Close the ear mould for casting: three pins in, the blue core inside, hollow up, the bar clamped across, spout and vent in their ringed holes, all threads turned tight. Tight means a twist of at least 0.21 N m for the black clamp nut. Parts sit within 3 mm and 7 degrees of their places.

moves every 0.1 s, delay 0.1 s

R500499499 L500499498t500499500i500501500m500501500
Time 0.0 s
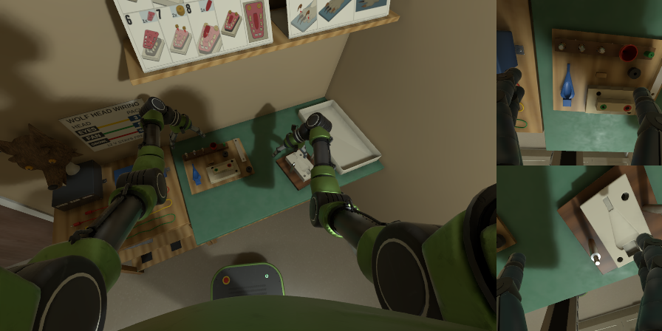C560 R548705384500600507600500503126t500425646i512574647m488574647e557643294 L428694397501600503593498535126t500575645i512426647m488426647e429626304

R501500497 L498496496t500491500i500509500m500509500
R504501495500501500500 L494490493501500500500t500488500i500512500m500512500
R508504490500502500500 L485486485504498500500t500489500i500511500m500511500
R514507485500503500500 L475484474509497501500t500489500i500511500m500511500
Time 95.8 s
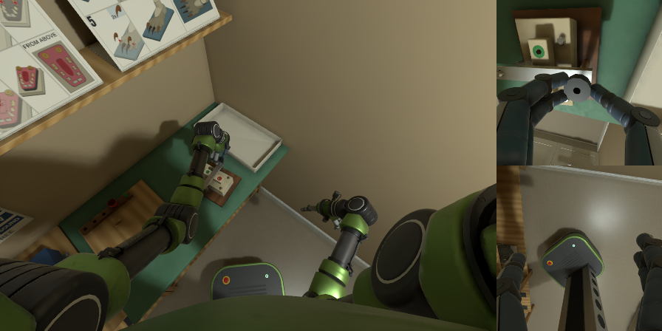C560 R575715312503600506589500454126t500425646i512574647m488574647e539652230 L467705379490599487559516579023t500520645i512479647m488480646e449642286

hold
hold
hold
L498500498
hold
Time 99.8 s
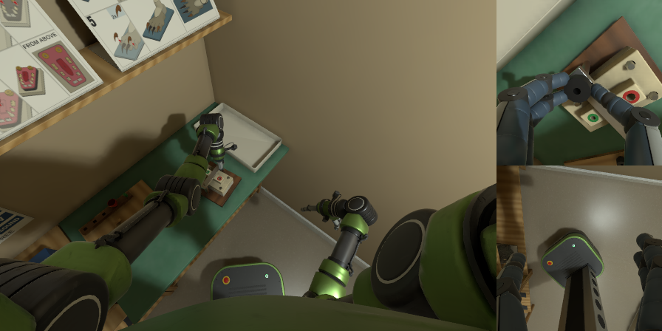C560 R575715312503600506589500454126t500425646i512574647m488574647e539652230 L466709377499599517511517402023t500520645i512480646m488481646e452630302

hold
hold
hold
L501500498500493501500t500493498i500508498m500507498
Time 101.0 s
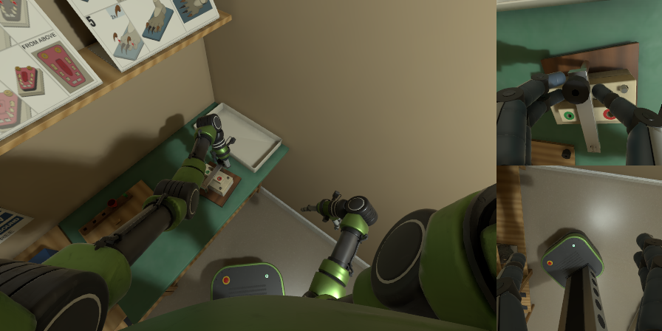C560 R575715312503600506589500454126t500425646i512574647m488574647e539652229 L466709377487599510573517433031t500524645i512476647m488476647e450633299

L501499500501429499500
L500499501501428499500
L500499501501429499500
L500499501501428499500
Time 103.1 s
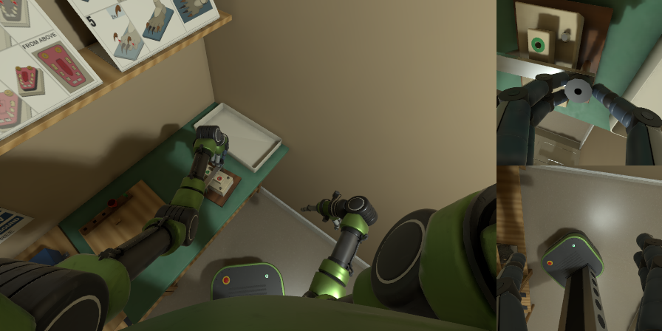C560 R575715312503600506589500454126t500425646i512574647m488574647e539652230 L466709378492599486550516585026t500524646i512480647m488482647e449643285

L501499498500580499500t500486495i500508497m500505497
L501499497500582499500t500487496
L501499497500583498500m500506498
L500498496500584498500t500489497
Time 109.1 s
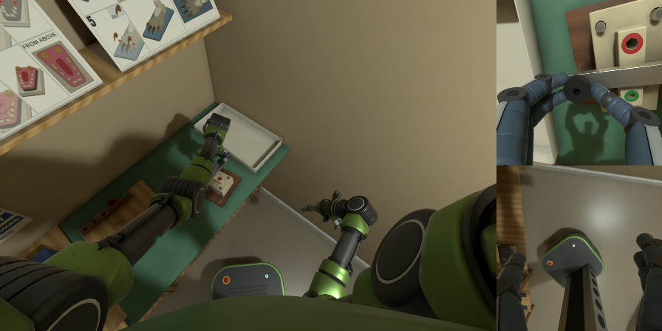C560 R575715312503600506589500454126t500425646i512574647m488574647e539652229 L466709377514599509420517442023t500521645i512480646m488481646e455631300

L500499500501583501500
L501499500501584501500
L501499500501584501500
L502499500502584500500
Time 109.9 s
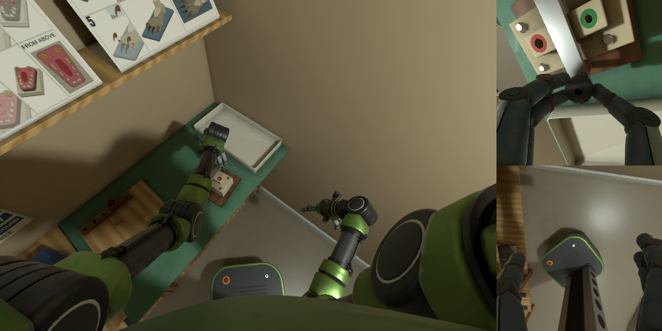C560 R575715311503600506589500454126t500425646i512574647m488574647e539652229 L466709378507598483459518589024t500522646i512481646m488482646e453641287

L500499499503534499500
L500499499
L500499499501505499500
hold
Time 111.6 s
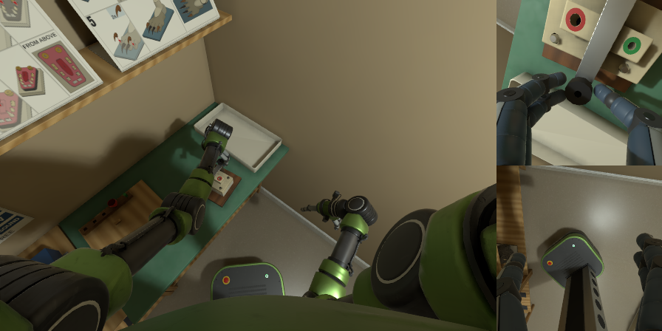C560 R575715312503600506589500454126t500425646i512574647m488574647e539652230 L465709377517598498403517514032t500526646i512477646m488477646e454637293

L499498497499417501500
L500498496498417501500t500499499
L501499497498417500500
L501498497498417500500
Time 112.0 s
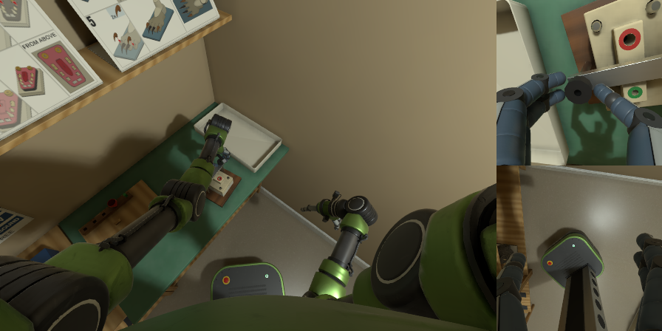C560 R575715312503600506589500454126t500425646i512574647m488574647e539652229 L466709377512599512428517433033t500526646i512476646m488476646e455632300

L501499498499417500500
L502498498499417499500
L501499498499416499500
L502499499499416499500
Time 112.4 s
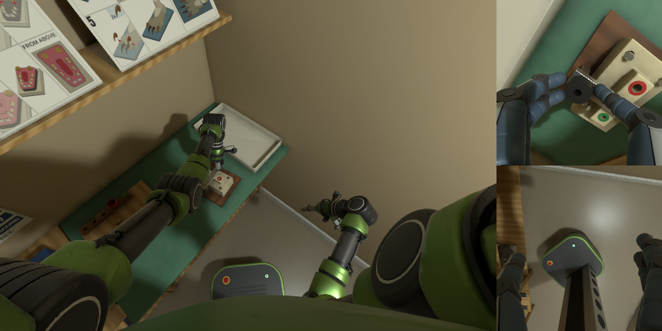C560 R575715312503600506589500454126t500425646i512574647m488574647e539652229 L466709377499599517506517402032t500525645i512476646m488476646e452629302

L502499500499416499500
L501499500499417499500
L501499500500417499500
L501499500500417499500
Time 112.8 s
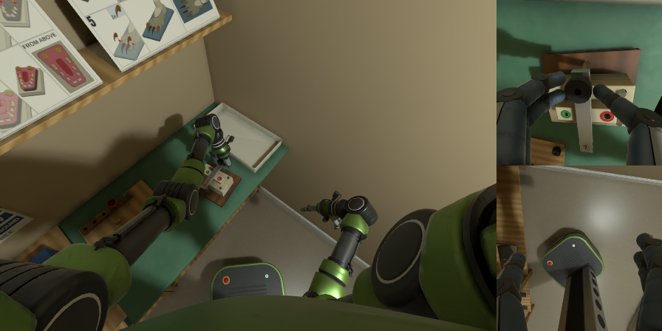C560 R575715312503600506589500454126t500425646i512574647m488574647e539652229 L466709378486599509581516443032t500525645i512476646m488476646e450633298

L501499501501416499500
L500499501501416499500
L499499501501417499500
L499499501501418499500
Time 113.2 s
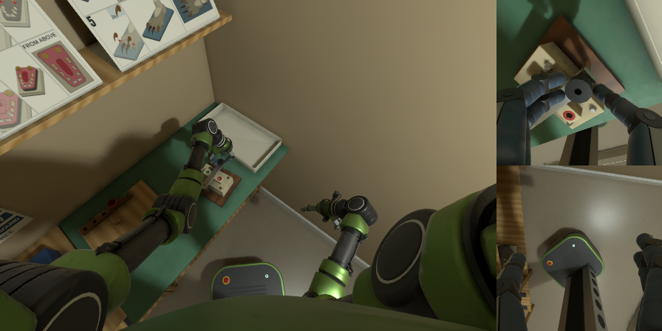C560 R575715312503600506589500454126t500425646i512574647m488574647e539652229 L466709378484599495595517528032t500525645i512476646m488476646e448639291

L499499501501422499500
L500499502502442499500
L500499501502465500500
hold
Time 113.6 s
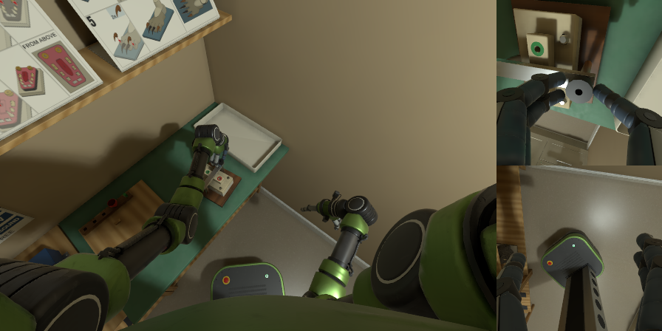C560 R575715312503600506589500454126t500425646i512574647m488574647e539652230 L466709378494599485544516588032t500525645i512476646m488476646e449642286

hold
hold
hold
L501500498500501500500t500498500i500503500m500503500
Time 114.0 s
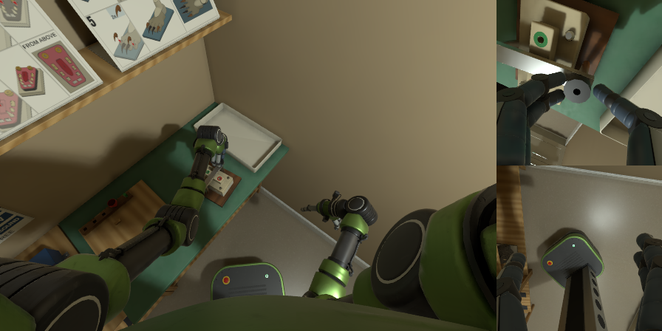C560 R575715312503600506589500454126t500425646i512574647m488574647e539652230 L466709379495599485531515594032t500525645i512476646m488476646e450643285

L501500498500504500500t500496500i500504500m500505500
L501500498500512500500i500504500
L501500498500523500500t500496500i500505500m500505500
L501500497500542500500t500501500i500499500m500505500
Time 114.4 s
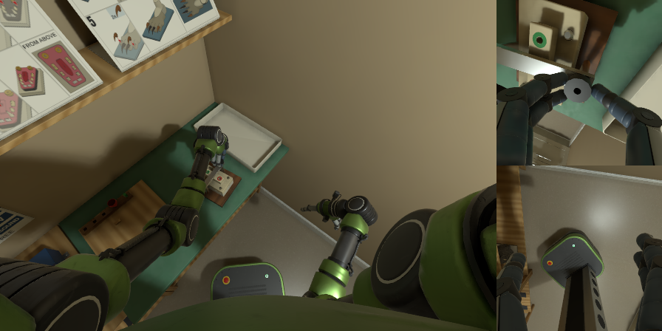C560 R575715312503600506589500454126t500425646i512574647m488574647e539652230 L466709378494599486537516591026t500522645i512479647m488480647e450643285

L501500497500560500500t500497499i500502499m500502499
L501500497500573500500t500492497i500506498m500504498
L501499498500580499500t500488496i500508498m500505498
L501499498500582499500
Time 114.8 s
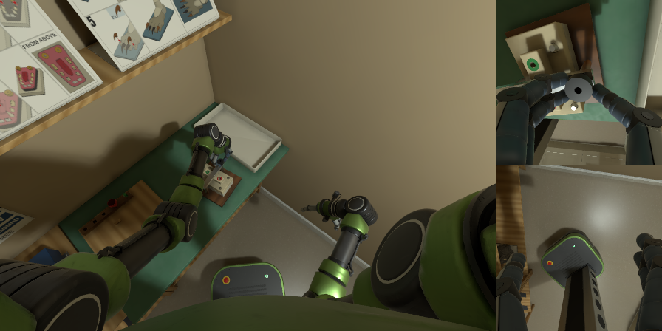C560 R575715312503600506589500454126t500425646i512574647m488574647e539652230 L466709377486599491583517554024t500522645i512479646m488482646e449641287

L500498498500583498500i500508498
L500498497500583498500i500509497
L499498497499583498500
L499498498499583499500
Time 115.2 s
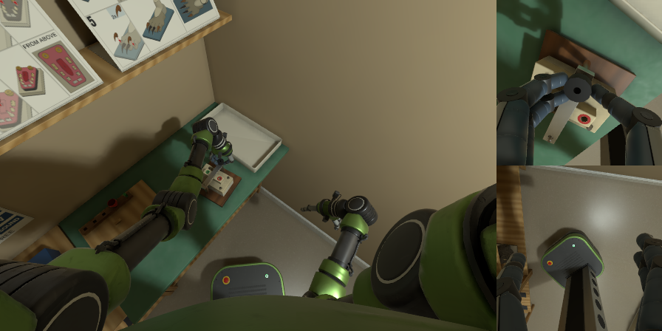C560 R575715312503600506589500454126t500425646i512574647m488574647e539652230 L466710377484599505594517470023t500521644i512479647m488482646e449637294

L499498498499583500500
L499498498499583500500
L499498498499583500500
L499498498499583500500
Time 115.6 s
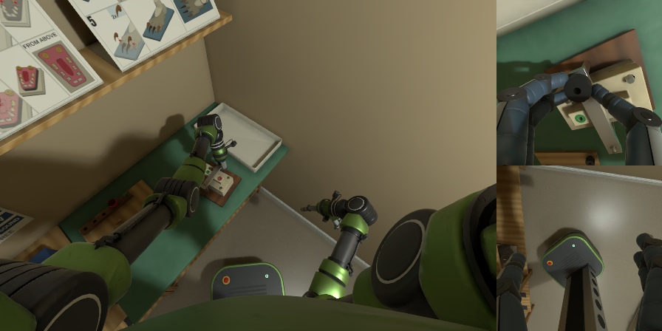C560 R575715312503600506589500454126t500425646i512574647m488574647e540652230 L466710377494599516536517408023t500521644i512479646m488482646e451631301

L499498498499583501500
L500498499499583501500
L500498499500583501500
L500498499500583501500
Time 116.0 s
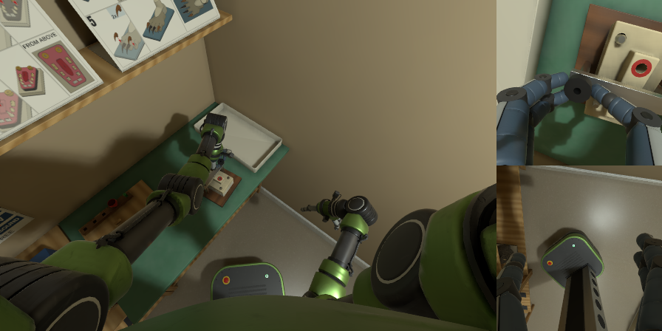C560 R575715312503600506589500454126t500425646i512574647m488574647e540652229 L466710377509599514453517414023t500521644i512479646m488482646e454629302

L500498499501583502500
L500499499501583502500
L500499499501583502500
L501499499501583502500
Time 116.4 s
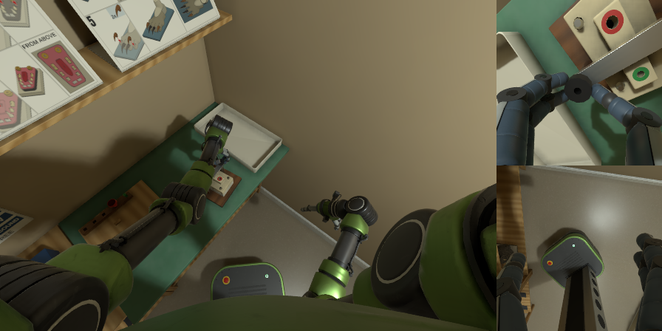C560 R575715311503600506589500454126t500425646i512574647m488574647e540652229 L466710378517598503403518482023t500521644i512479646m488482646e455633297

L501499499501584501500
L501499499502584501500
L501499499502584500500
L501499498502583500500
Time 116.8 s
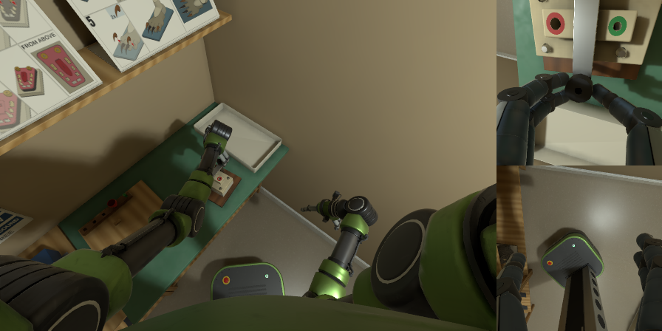C560 R575715311503600506589500454126t500425646i512574647m488574647e539652229 L466710378513598488425518564024t500522645i512480646m488483646e454639290

L501499499502578500500
L500498499503558500500
L499499500503534500500
hold
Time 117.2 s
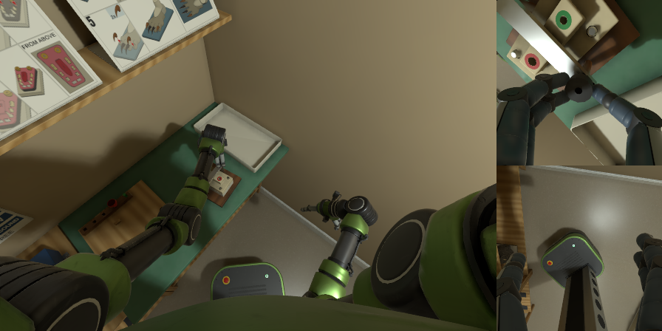C560 R575715311503600506589500454126t500425646i512574647m488574647e539652229 L466710378502599483491517598023t500522645i512480646m488483646e451642285

hold
hold
hold
L497498499500492500500t500492498i500506499m500503499
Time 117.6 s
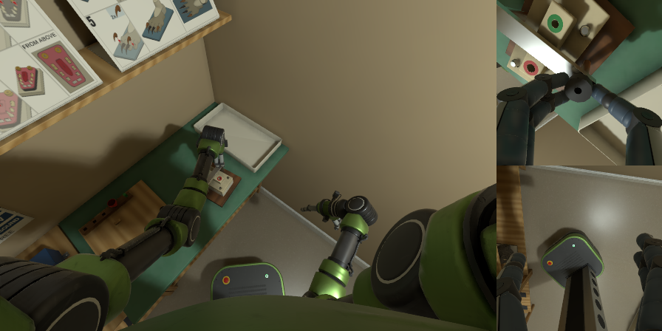C560 R574715312503600506589500454126t500425646i512574647m488574647e539652230 L466710378501599484498516599023t500522645i512480646m488483646e451643285

L495498499500481500500t500498500i500502500m500501500
L495498499500460500500t500501500i500499500m500499500
L494498498500441500500t500502500i500498500m500498500
L495498498500426501500
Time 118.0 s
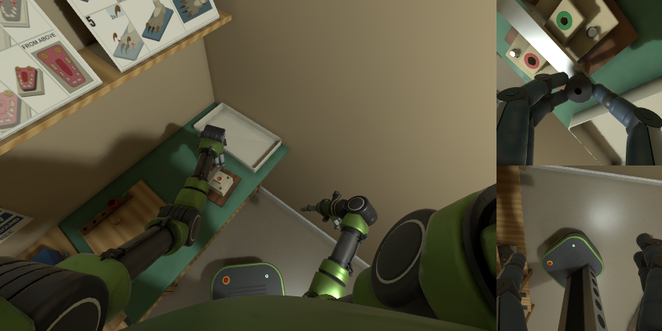C560 R574715312503600506589500454126t500425646i512574647m488574647e539652229 L466710378504599484476516596027t500524645i512479647m488481646e451642285

L496498498500419501500t500501500i500498500
L497498499500417501500
L497498499500417502500m500501499
L498499498500417502500t500499499
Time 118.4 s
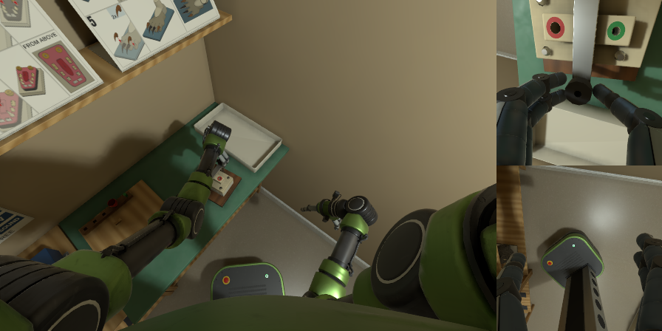C560 R575715312503600506589500454126t500425646i512574647m488574647e539652230 L465709378516598492413517545030t500525645i512477647m488478647e453640289

L498499497500417502500
L499499497499417501500t500499500m500502499
L499498496499417501500m500502499
L500498496499417500500
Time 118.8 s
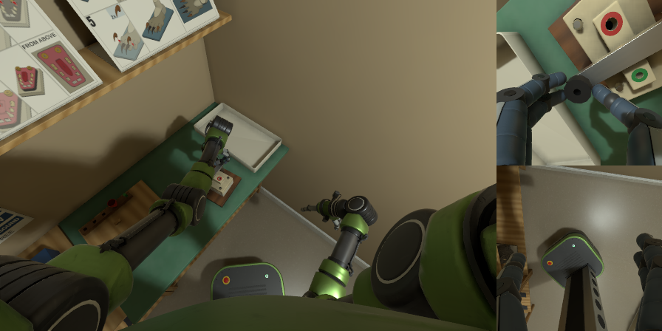C560 R574715312503600506589500454126t500425646i512574647m488574647e539652229 L465710377515599507410517461029t500524645i512477647m488479646e455634296

L500498496499416500500m500502500
L501498497499416500500
L501499497498417500500
L501499498498417500500
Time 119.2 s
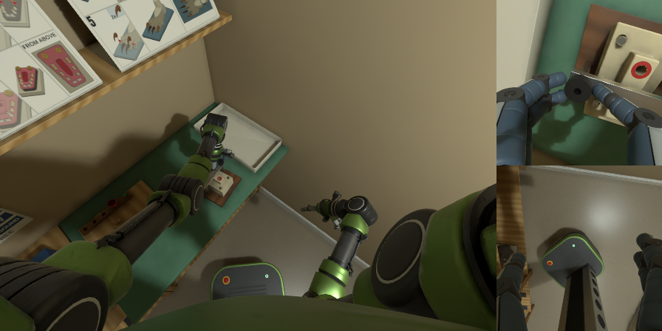C560 R575715312503600506589500454126t500425646i512574647m488574647e539652229 L466709377504599517474517405029t500524645i512477647m488479646e454630302

L501499498499417499500
L502499499499417499500
L502499499500416499500m500501500
L501498500500416499500m500499500
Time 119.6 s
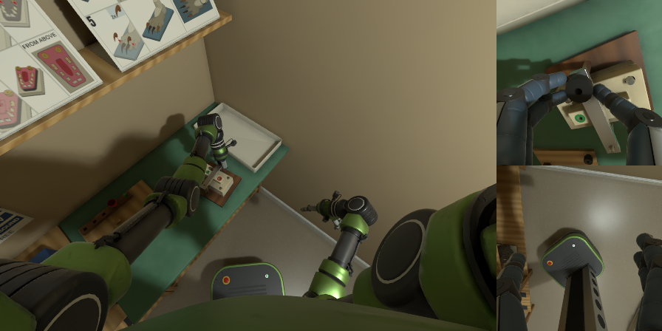C560 R575715312503600506589500454126t500425646i512574647m488574647e539652229 L466709377490599513557517420029t500524645i512477647m488480646e451631301

L501499500500416499500t500498499
L501499501500417499500
L500499501500417499500
L499499501501417499500
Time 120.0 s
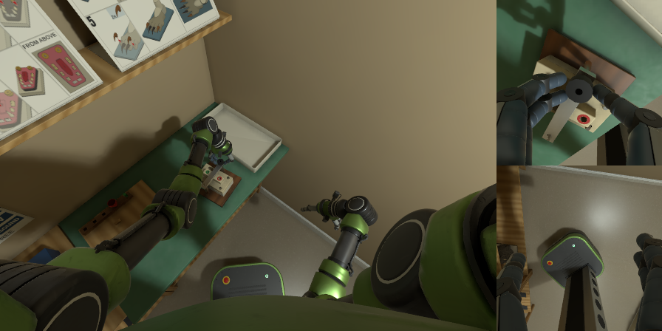C560 R575715312503600506589500454126t500425646i512574647m488574647e539652230 L466709378483599500598517495029t500524645i512477647m488479646e449637295

L499499501501417499500
L499499500501418499500
L498499501502422500500
L499499501502442500500t500497500
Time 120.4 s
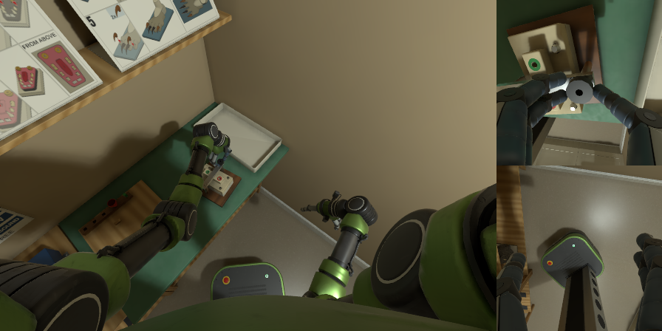C560 R574715312503600506589500454126t500425646i512574647m488574647e539652230 L466709378489599487566517573029t500524645i512477647m488479646e449641288

L500499500502465500500
L500499500m500501500
hold
hold
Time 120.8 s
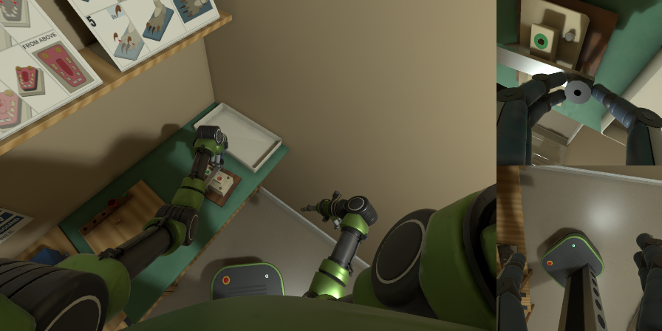C560 R575715312503600506589500454126t500425646i512574647m488574647e539652230 L466709379495599485532516593028t500523645i512477647m488478646e450643285

Lt500499499m500503499
Lt500501500i500503500m500501500
L501500498500501500500i500505500m500499500
L502501498500503500500t500502501
L503501498500511500500i500505500
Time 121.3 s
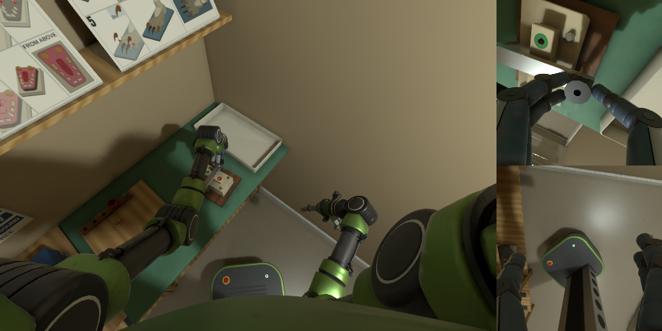C560 R575715312503600506589500454126t500425646i512574647m488574647e539652230 L466709379495599485532516593028t500523645i512480647m488477646e450643285

L503501498500521500500t500499500i500501500m500501500
L502500498500540500500t500495499i500504499m500504499
L502500498500558500500t500493498i500505498m500506499
L502500498500572499500i500506498
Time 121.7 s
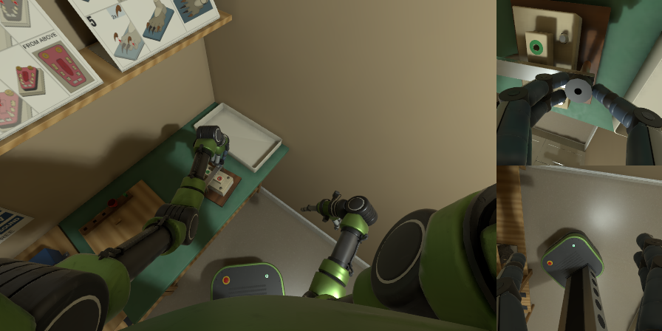C560 R575715312503600506589500454126t500425646i512574647m488574647e539652230 L466710378491599487555516582026t500523645i512480647m488479646e450642286

L502499497500579499500t500496498i500505498m500502499
L501499497500582499500t500495499i500506498m500502499
L501499497500583499500t500494499i500507498m500503499
L501499497500583499500t500493498m500504499
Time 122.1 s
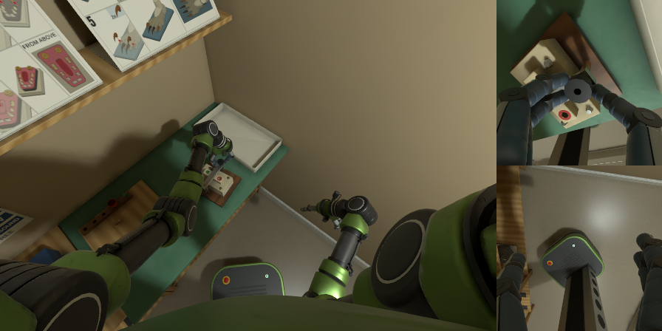C560 R575715312503600506589500454126t500425646i512574647m488574647e539652229 L466710377483598498597517515024t500522644i512480647m488481646e449640290

L500499496499583499500t500492497i500509497m500505498
L500499497499583499500m500505499
L499498497498583499500t500492498i500510497m500506499
L499498497498582499500
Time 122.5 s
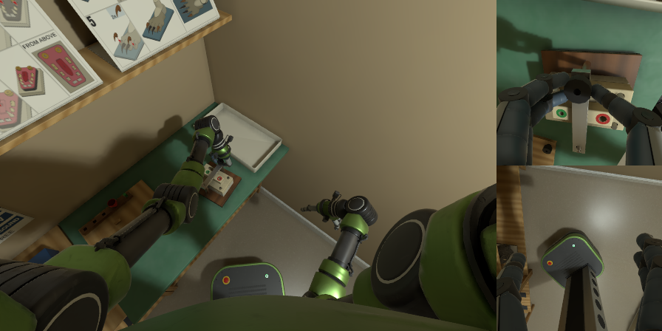C560 R575715312503600506589500454126t500425646i512574647m488574647e539652229 L466710377487599512573517434023t500521644i512480646m488481646e450634298

L499498497499582500500
L498498498499582500500
L498498498499583500500
L498498499499583501500
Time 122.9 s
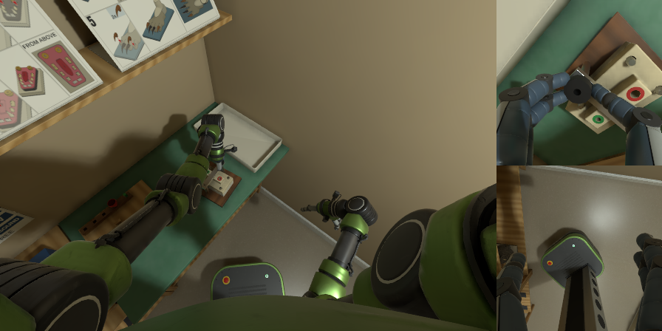C560 R575715312503600506589500454126t500425646i512574647m488574647e540652229 L466710377501599516496516401023t500521645i512481646m488481646e452629302

L498499499500583501500
L499499500500583501500
L499499500501583501500
L499498501501583501500
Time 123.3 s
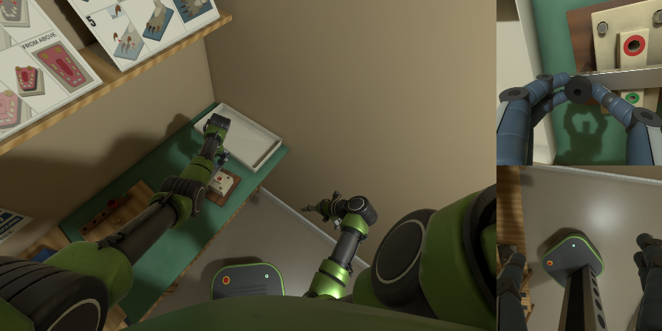C560 R575715312503600506589500454126t500425646i512574647m488574647e539652229 L466710377514599509422517440023t500522645i512481646m488481646e455630301

L499499501501583501500
L500498501501584501500
L501498501502584501500
L501498501502584501500
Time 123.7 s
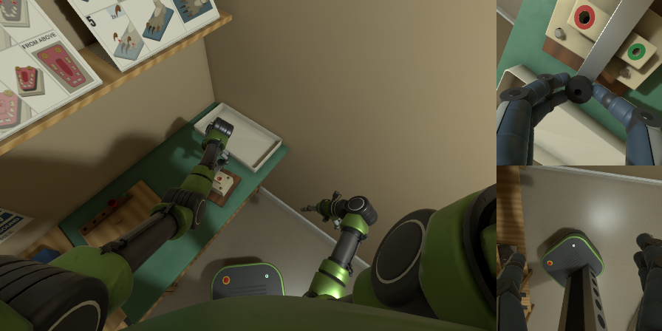C560 R575715312503600506589500454126t500425646i512574647m488574647e539652229 L466710377516598494404517522023t500522645i512482646m488482646e455636294

L502499501502583500500i500507498m500505498
L502499501502583500500
L502498501503580499500
L501498501503561499500
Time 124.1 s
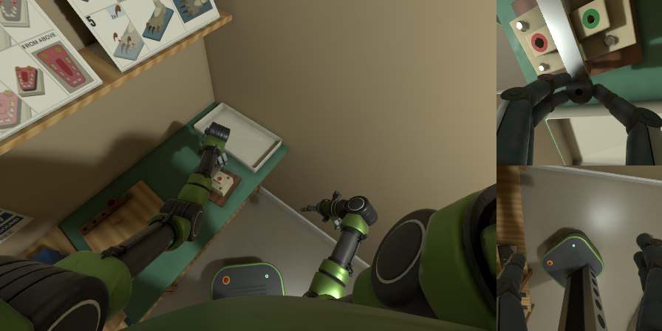C560 R575715312503600506589500454126t500425646i512574647m488574647e539652229 L466710378506598483457518588023t500523645i512482646m488483646e453641288

L501498501503537499500
hold
hold
Lt500493498i500505498m500502499
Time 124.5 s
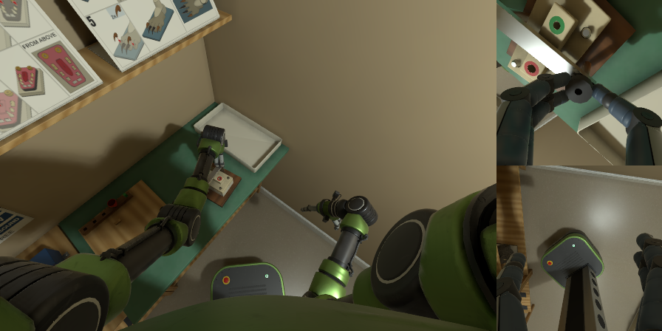C560 R575715312503600506589500454126t500425646i512574647m488574647e539652229 L466710378500599484497516599023t500522645i512482647m488482646e451642285

hold
L500498500500499499500t500495499i500504499
L500498500500493499500t500498500i500502500m500502500
L499498500501483499500t500501500i500501500m500501500
L498498499500464499500t500502500i500499500m500499500
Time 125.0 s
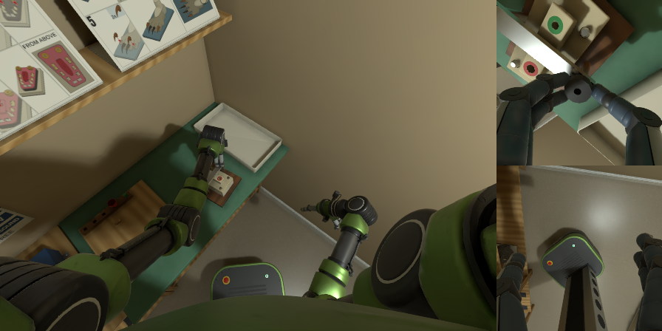C560 R575715312503600506589500454126t500425646i512574647m488574647e539652229 L466710378501599484497516599025t500522645i512480647m488480646e451642285

L498498499500444500500t500503500i500498500m500498500
L498499498500429500500
L498499498500421501500i500499499m500499499
L497500498500418501500i500497500m500499500
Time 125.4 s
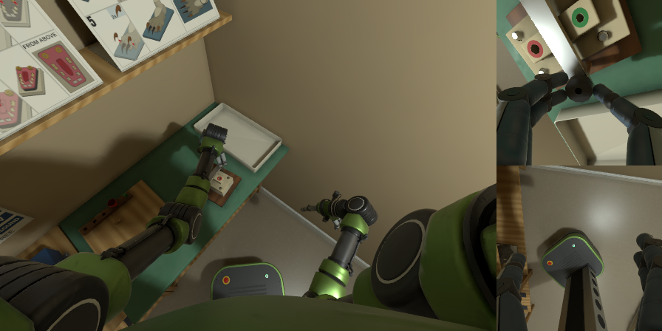C560 R575715312503600506589500454126t500425646i512574647m488574647e539652230 L466709378509599486451517586029t500525645i512478647m488478646e452641287

L497498498500417501500i500497500m500499500
L498499497500417501500
L499498497500417501500m500499500
L500499497499418501500m500498500
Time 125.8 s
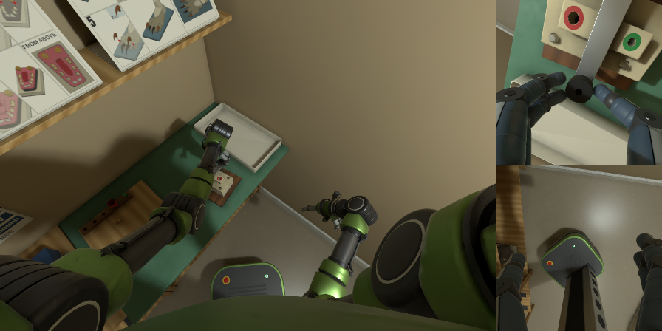C560 R575715312503600506589500454126t500425646i512574647m488574647e539652229 L466710378517598498403517517032t500526645i512476647m488478646e454637293

L500499497499418500500
L500499497498418500500
L500498497498418500500
L500498497498418500500
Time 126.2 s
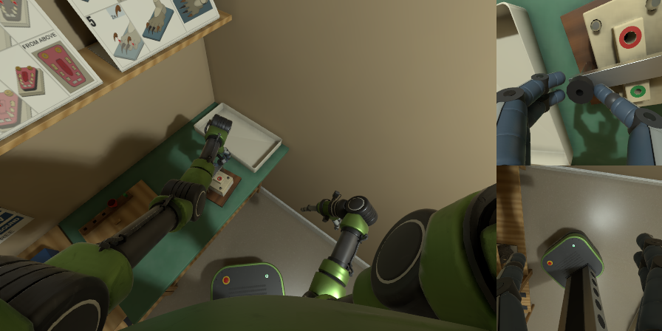C560 R575715312503600506589500454126t500425646i512574647m488574647e539652229 L466710378513598512425518436033t500526645i512476647m488476646e455631300

L501498497498418500500
L501499497498417499500
L501499498499417499500
L501499499499417499500
